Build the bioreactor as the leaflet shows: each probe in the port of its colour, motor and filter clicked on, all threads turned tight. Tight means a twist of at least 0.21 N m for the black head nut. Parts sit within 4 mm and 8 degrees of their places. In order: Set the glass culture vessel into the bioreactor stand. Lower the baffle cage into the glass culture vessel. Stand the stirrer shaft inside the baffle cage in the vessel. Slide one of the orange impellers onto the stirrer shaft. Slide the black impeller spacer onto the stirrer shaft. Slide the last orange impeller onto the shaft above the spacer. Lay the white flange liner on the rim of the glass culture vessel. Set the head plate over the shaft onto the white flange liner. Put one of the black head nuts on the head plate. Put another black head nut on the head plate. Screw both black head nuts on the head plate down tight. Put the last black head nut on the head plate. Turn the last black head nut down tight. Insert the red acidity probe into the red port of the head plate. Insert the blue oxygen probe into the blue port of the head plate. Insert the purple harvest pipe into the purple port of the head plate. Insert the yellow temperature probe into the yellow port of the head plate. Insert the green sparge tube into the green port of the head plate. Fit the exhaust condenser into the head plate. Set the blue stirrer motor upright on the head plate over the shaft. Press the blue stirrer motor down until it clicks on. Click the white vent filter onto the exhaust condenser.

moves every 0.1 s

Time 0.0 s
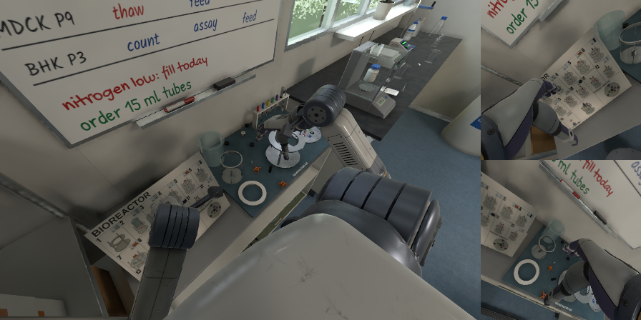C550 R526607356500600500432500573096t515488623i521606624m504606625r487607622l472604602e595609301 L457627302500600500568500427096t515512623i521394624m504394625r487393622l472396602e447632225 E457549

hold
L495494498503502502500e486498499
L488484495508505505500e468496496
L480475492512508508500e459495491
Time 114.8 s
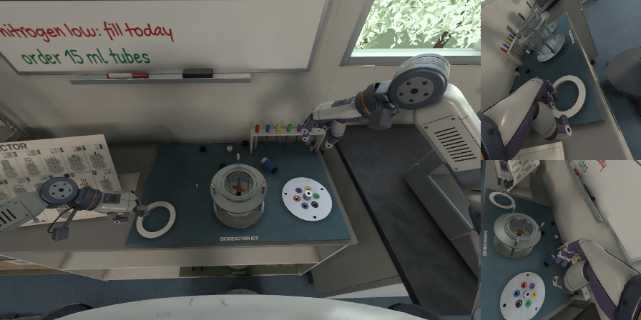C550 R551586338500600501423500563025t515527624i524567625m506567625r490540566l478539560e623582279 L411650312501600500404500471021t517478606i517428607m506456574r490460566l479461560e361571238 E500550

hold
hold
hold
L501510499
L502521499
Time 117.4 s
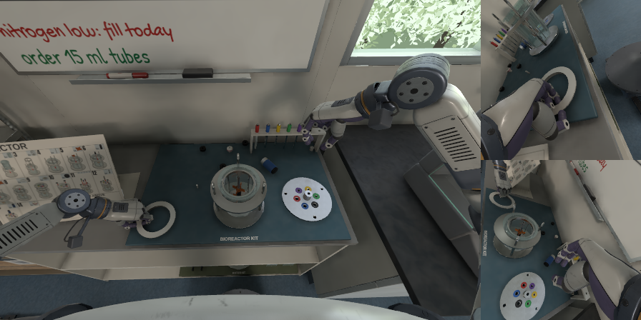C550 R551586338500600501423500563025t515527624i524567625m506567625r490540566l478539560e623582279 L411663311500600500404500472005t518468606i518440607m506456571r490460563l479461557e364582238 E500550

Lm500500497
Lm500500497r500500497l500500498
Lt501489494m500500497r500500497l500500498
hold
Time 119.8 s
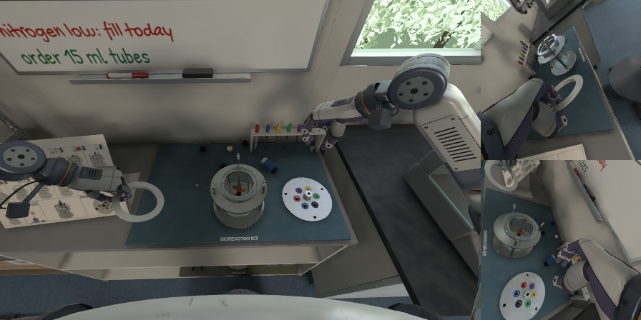C551 R551586338500600501423500563025t515527624i524567625m506567625r490540566l478539560e623582279 L415618312500600500404500472000t517461604i519448607m506455563r490457556l478458551e360535241 E500550

L510458502500501499500e505478496
L525464507500502497500e503491507
L539472511500503496500e503496520
L552480514500504495500e507488534
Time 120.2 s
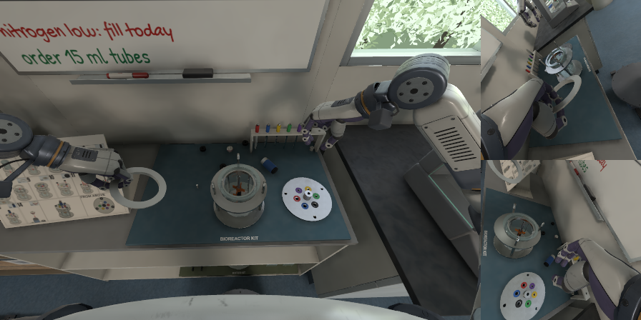C550 R551586338500600501423500563025t515527624i524567625m506567625r490540566l478539560e623582279 L423603314503600501404503474000t517461604i519448607m506455563r490457556l478458551e362529243 E500550

L557485516501504495500e514477544
L560487516501504495500
L559487515501504495500
L559487515501504494500e520490545
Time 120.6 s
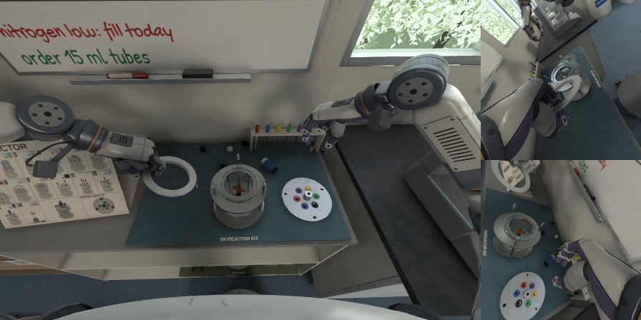C551 R551587338500600501423500563025t515527624i524567625m506567625r490540566l478539560e623582279 L443599319507600501403507478000t517461604i519448607m506455563r490457556l478458551e369520261 E500550

L558487515502504494500e520497543
L558488516502504494500e524496543
R500500500 L558487516502504494500e528493543
L559489516501504494500e529499543
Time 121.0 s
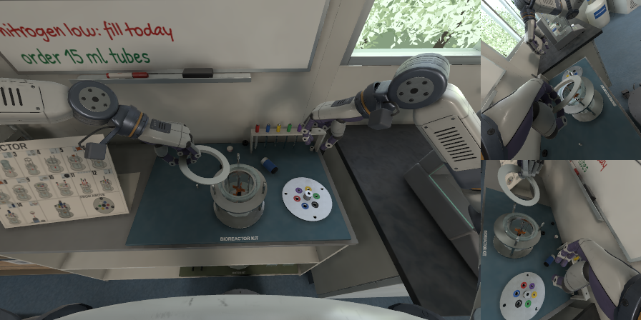C551 R551586338500600501423500563025t515527624i524567625m506567625r490540566l478539560e623582279 L468593326515599501402515485000t517461604i519448607m506455563r490457556l478458551e378517278 E500550

L556492515501504495500e528504541
L543506512501503496500e524510535
L528520509502502497500e519513528
L513530505e510517519
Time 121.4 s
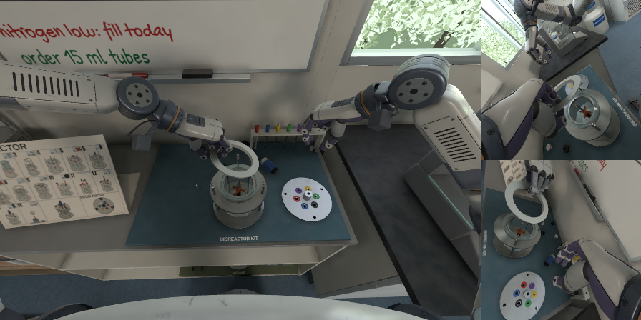C551 R551587338500600501423500563025t515527624i524567625m506567625r490540566l478539560e623582279 L485593330519598501402519490000t517461604i519448607m506455563r490457556l478458551e388520291 E500550

L504529502t502492497i503511492e505516513
L500520501e501511507
Le500505503
hold
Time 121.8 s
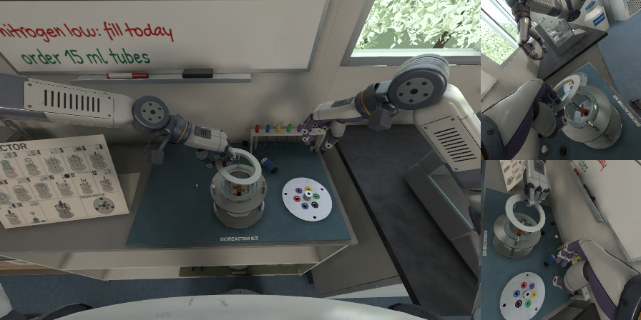C551 R551587338500600501423500563025t515527624i524567625m506567625r490540566l478539560e623582279 L487603331520598502403520490000t517461605i519448607m506455563r490457556l478458551e389524295 E500550

hold
hold
L499510499
L498520497
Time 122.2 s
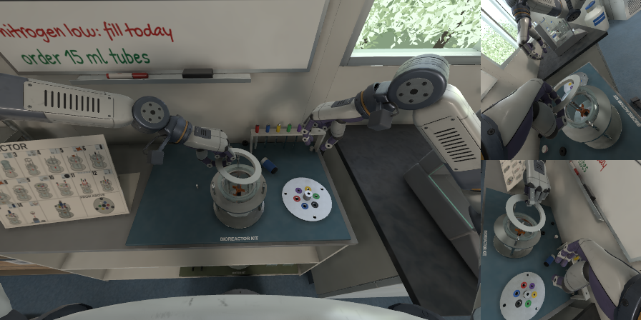C551 R551587338500600501423500563025t515527624i524567625m506567625r490540566l478539560e623582279 L487603331520598502403521490000t517461605i519448607m506455563r490457556l478458551e389525295 E500550

L498527497
L499525499e505511508
L500525500e509504509
L501524499e514500511
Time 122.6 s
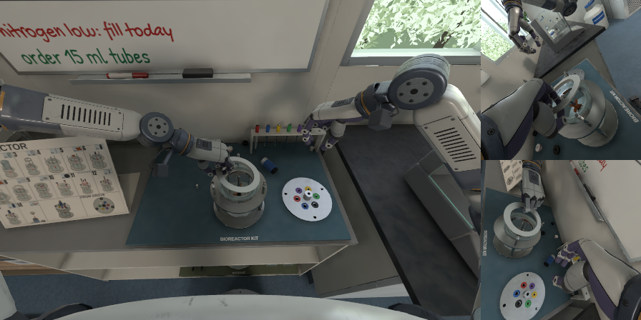C551 R551587338500600501423500563025t515527624i524567625m506567625r490540566l478539560e623582279 L487612330520598502403520490000t517461605i519448607m506455563r490457556l478458551e391529298 E500550

L501521499e514497510
L501513499
hold
hold
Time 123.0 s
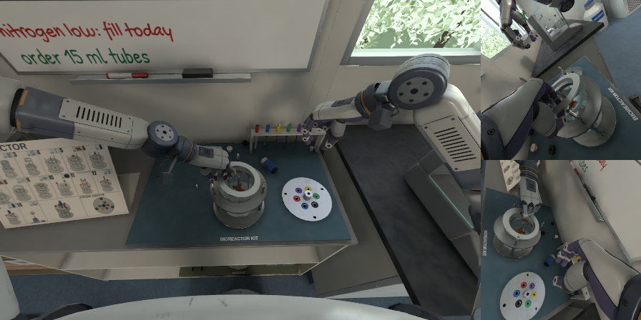C551 R551587338500600501423500563025t515527624i524567625m506567625r490540566l478539560e623582279 L487619330520598502403520490000t517462605i519448607m506455563r490457556l478458551e394528301 E500550

hold
hold
hold
R500499500e497504503
Re497505505 L500499500e500500498
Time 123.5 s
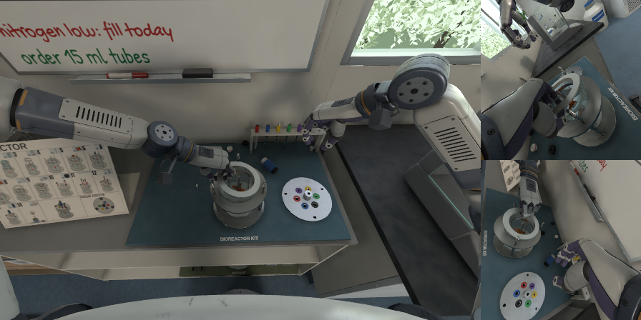C551 R551586338500600501423500563025t515527624i524567625m506567625r490540566l478539560e623582279 L487619330520598502403521490000t517462605i519448607m506455563r490457556l478458551e394528301 E500550

Re497507507 Le500502496
Re498508508 Le500503494
Re497511510 Le499505493
Re496511511 Le499506492
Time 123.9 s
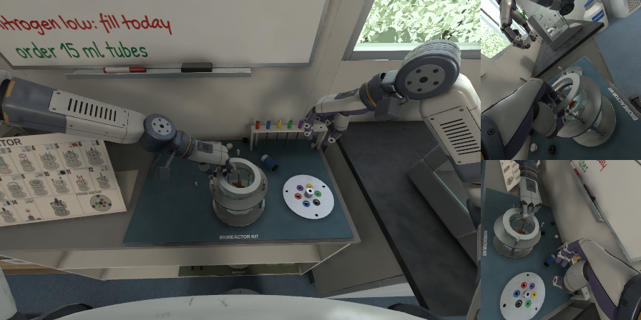C551 R551582337500600501423500563025t515527624i524567625m506567625r490540566l478539560e622581282 L487614330520598502403520490000t517462605i519448607m506455563r490457556l478458551e394524299 E500550

Re496511511 Le499507492
Re496510510 Le499507493
R500500500e496509508 L500500500e499506494
Re497506506 Le499505496
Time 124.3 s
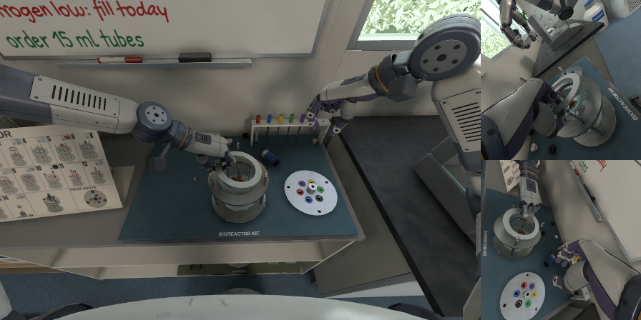C551 R551573337500600501423500563025t515527624i524567625m506567625r490540566l478539560e621577285 L487606330520598502403520490000t517462605i519448607m506455563r490457556l478458551e394519296 E500550

R500501500 L500501500
hold
hold
hold
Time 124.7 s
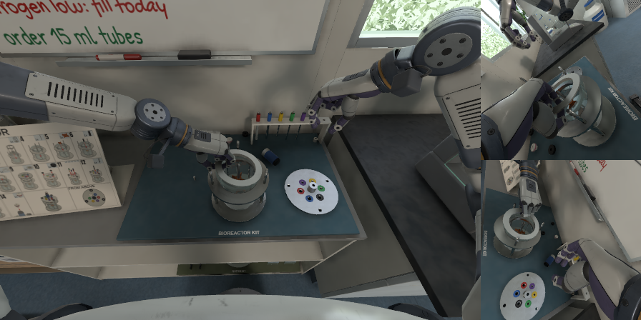C551 R551572337500600501423500563025t515527624i524567625m506567625r490540566l478539560e620576286 L487604330520598502403521490000t517462605i519448607m506455563r490457556l478458551e394518296 E500550

L500505500
L501510500
L501509500
hold
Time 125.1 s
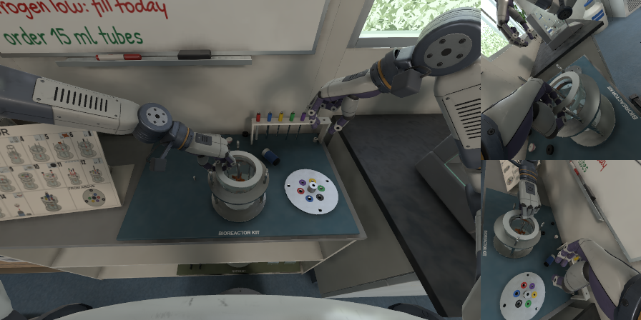C551 R551572337500600501423500563025t515527624i524567625m506567625r490540566l478539560e621576286 L487607330520598502403521490000t518462605i519449607m506455563r490457556l478458551e394520297 E500550

hold
hold
L499501500t500496498i501506496e497505499
L498501500t500499500i500501500e495507498
L497501500t500502500i500498500e495506498
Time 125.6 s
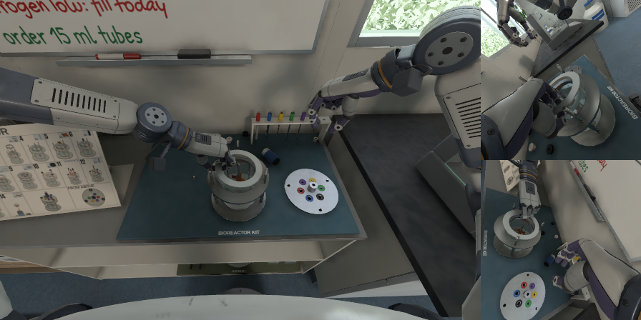C551 R551572337500600501423500563025t515527624i524567625m506567625r490540566l478539560e620576286 L487606330520598502403521490000t517462605i519448607m506455563r490457556l478458551e393520297 E500550

L496500500i500499500e495504498
L494499499t500503500i500498499e493504496
L491498498t500506502i499493500m500500501r500500501l500500501e490505493
R500500500 L488499497t499518501i497480500m500501505r500501504l500501503e487506491
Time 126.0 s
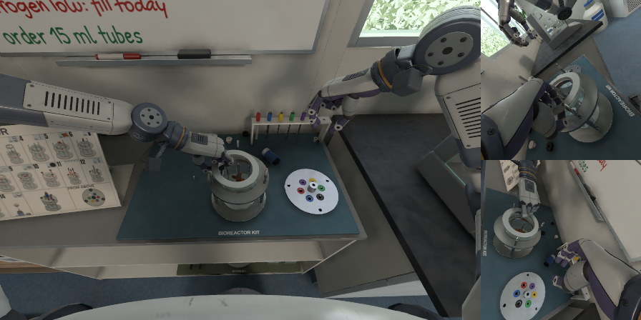C551 R551572337500600501423500563025t515527624i524567625m506567625r490540566l478539560e620576286 L484606329520598502403520490003t517467606i519442607m506455563r490457556l478458551e390522295 E500550

L487499498t499519501i498484501m500501506l501503504e486506490
L491496499t500512500m500500506r500502506l500501504e490503492
L496492500t501500500m500500506r500500504l500501503e494500494
L500488500t500496500m500500505r500500504l500500502e497497495
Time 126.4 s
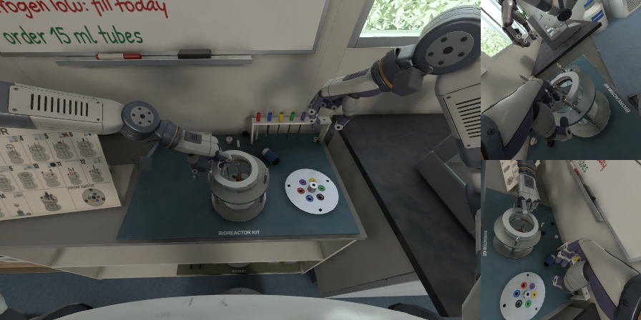C551 R551572337500600501423500563025t515527624i524567625m506567625r490540566l478539560e621576286 L481605329521598502403521490024t517481607i517429608m506456570r490459562l478460555e386523292 E500550

L501489500t500495500i500502500m500500504r500501504l501501504e497498496
L503494500t500499500i500501500r500501503e500501500
L505500501t500496499i501505499m500500499r500501500l501500501e502503504
L507504501t500499499i500502499m499500500r500500501l500500501e504504506
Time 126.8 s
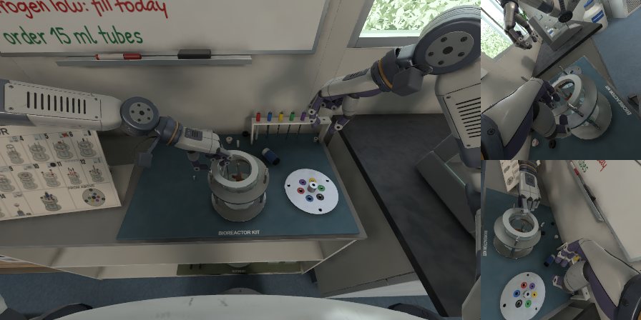C550 R551572338500600501423500563025t515527624i524567625m506567625r490540566l478539560e620576286 L482602329520598502403520490019t517477606i517431607m506456574r490460566l479461559e386523292 E500550

L508504501t500494498i501506498m500500498r500500498l500499499e504505506
L507504501t500500501i499498501m500500501r500500501l500500501e505503506
L507504501t500501501
L507504501
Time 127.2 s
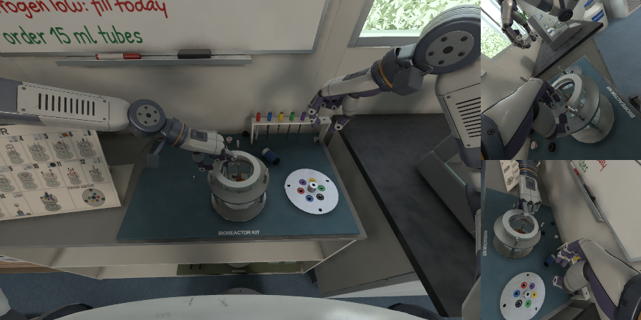C551 R551571338500600501423500563025t515527624i524567625m506567625r490540566l478539560e620576286 L485604329520598502403520490017t517475606i517431608m506456574r490460566l479461559e388524294 E500550

L507504500i500499500
L503501500
L498499500
hold
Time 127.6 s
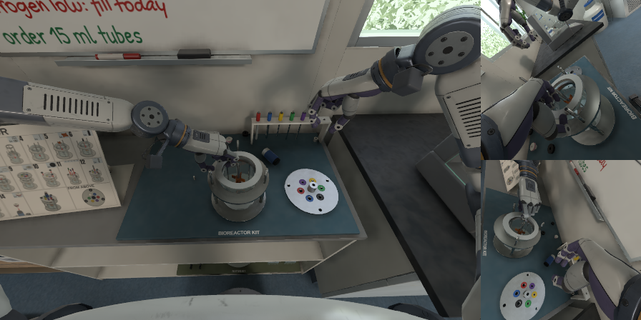C551 R551572337500600501423500563025t515527624i524567625m506567625r490540566l478539560e620576286 L486604329520598502403520490017t517476606i517431607m506456574r490460566l479461560e389524295 E500550

hold
hold
L500500500
hold
L500498499
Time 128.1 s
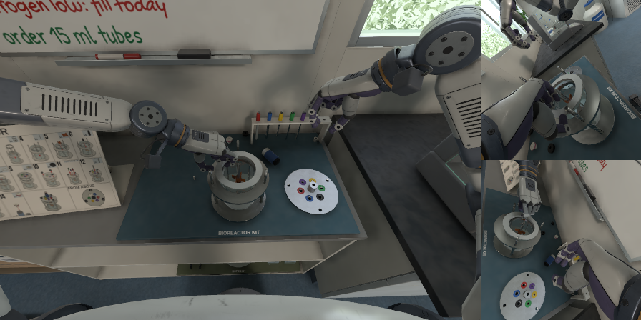C551 R551572337500600501423500563025t515527624i524567625m506567625r490540566l478539560e620576286 L486604329520598502403521490017t517476606i517431607m506456574r490460566l479461560e388525294 E500550

R500501500e501497498 L500495500e500496500
Re502494495 L500490500e500491500
Re503492493 L500486500e500486501
Re503490491 L500483500e500482501
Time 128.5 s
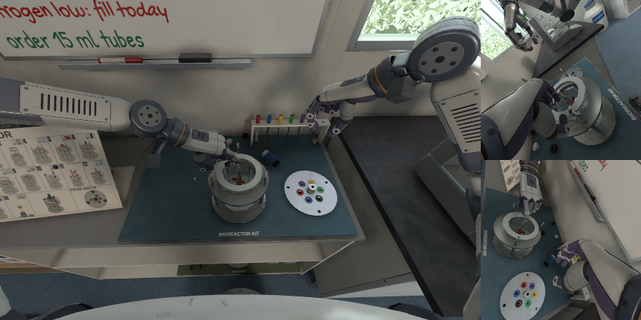C551 R551575338500600500423500563025t515527624i524567625m506567625r490540566l478539560e621577285 L486604329520598502403521490017t517476606i517431607m506456574r490460566l479461560e388524294 E500550

Re503489491 L500481500e500480501
Re503488490 L500480500e500480501
R500500500e503489491 L500481500e500481500
Re503489493 L500484500e500484500
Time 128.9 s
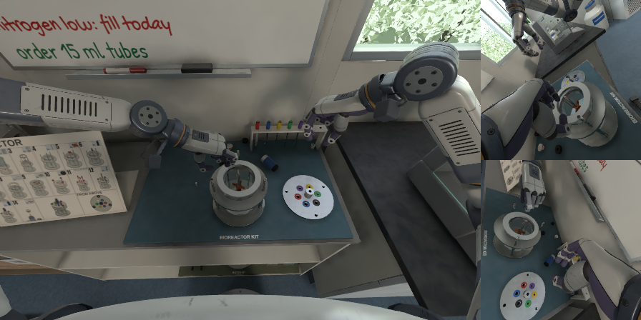C551 R551583338500600501423500563025t515527624i524567625m506567625r490540566l478539560e622582281 L486604329520598502403521490017t517476606i517431607m506456574r490460566l479461560e388525294 E500550

Re502492495 L500488500e500488500
R500500500 L500493500e500493500
Le500496500
hold
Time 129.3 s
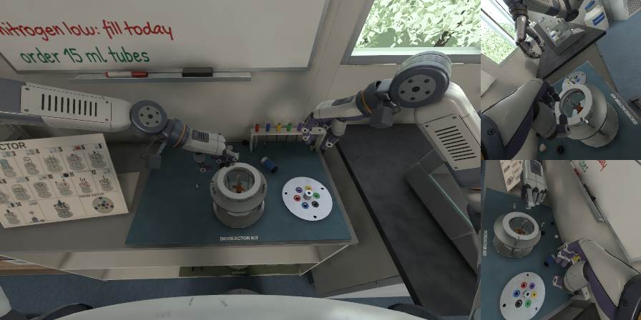C551 R551586338500600501423500563025t515527624i524567625m506567625r490540566l478539560e623582280 L486604329520598502403521490017t517476606i517431607m506456574r490460566l479461560e388525294 E500550

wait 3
L497499501
L492497503500499501500
L485495505501498502500
L479493506501496503500
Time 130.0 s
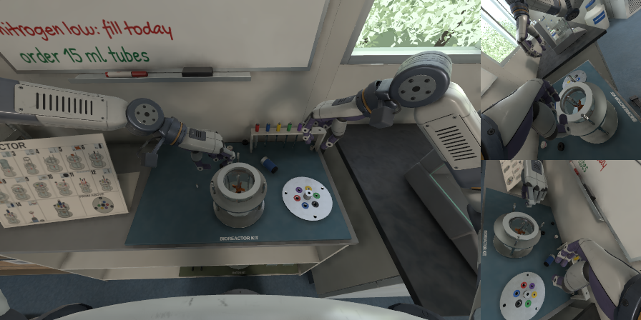C551 R551585337500600501423500563025t515527624i524567625m506567625r490540566l478539560e623582279 L483603330519598503403519489017t517476606i517431607m506456574r490460566l479461560e387524293 E500550

L472491507501495504500
L466489509501494505500
L461487509502493505500
L457486508502492506500e480495470
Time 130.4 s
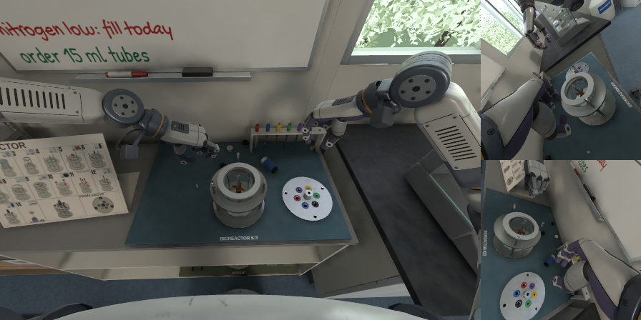C551 R551585338500600501423500563025t515527624i524567625m506567625r490540566l478539560e623582279 L471599334513599506403514482017t517476606i517431607m506456574r490460566l479461560e381520285 E500550

L452484506501491506500e478498466
L449483504501490506500e478499462
L447483502501489505500e478500459
L447484499500488504500
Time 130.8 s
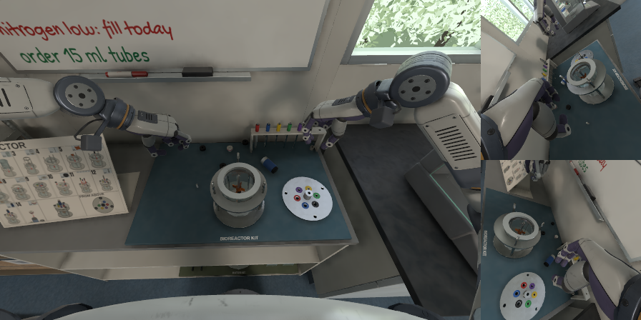C551 R551586338500600501423500563025t515527624i524567625m506567625r490540566l478539560e623582279 L451593335506599509405508470017t517476606i517431607m506456574r490460566l479461560e372520270 E500550

L448486496499487503500
L450488493499487503500
L453491491498487502500
L458494489498487501500
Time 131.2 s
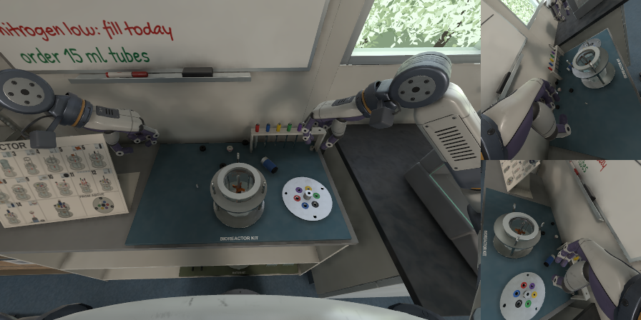C551 R551586338500600501423500563025t515527624i524567625m506567625r490540566l478539560e623582279 L432589333501600508411505454017t517476606i517431607m506456574r490460566l479461560e365526254 E500550

L463498488497488499500
L470501488497489498500
L477504490496490498500
L486506493496491498500
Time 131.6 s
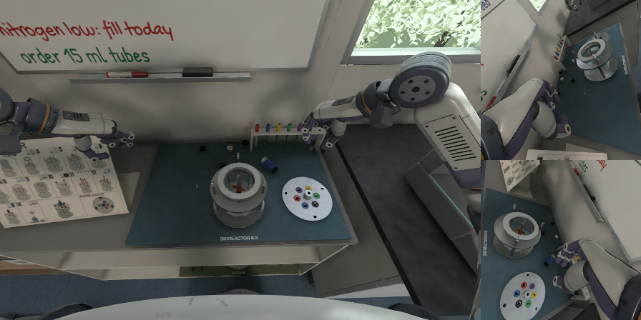C550 R551586338500600501423500563025t515527624i524567625m506567625r490540566l478539560e623582280 L420589329503600505420505441017t517476606i517431607m506456574r490460566l479461560e359543242 E500550

Re500501500 L494508495496493497500e498544495
L501508497497494497500e501546502
L507507500497496497500e504548510
L512506503497497498500e507544517
